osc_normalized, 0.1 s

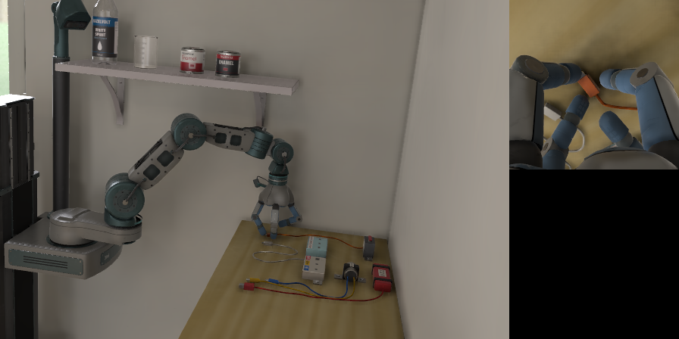R 657 156 21, 2 0 -100, 100 8 2, 35, tips 0 -33 157, 22 0 158, 0 21 124, -22 0 158. Base. Camera 801 -1598 678, -12 96 -25, 99 15 9

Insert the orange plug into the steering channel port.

[0.007, -0.006, 0.012, -0.001, 0.000, -0.056, 0.57, 0.000, 0.000, 0.000, 0.000, 0.000, 0.000, 0.000, 0.000, 0.000, 0.000, 0.000, 0.000, 0.000, 0.000, 0.000]
